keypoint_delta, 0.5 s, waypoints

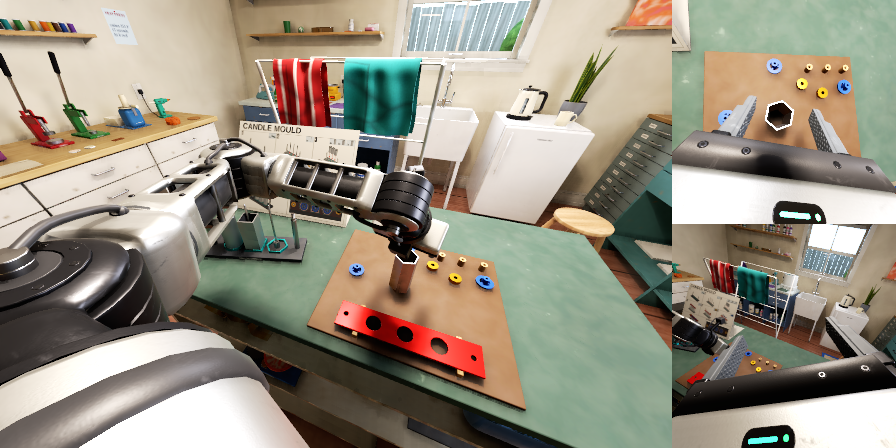R 354 2 74, -1 7 100, 91 -40 4, 110. L 154 315 343, 35 79 50, 82 0 -57, 74. Base. Head 41 38. Camera 460, 0 61 79, 100 0 0

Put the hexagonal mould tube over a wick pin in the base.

R500500500 L498537501500500500501499501 B500500500 E499500
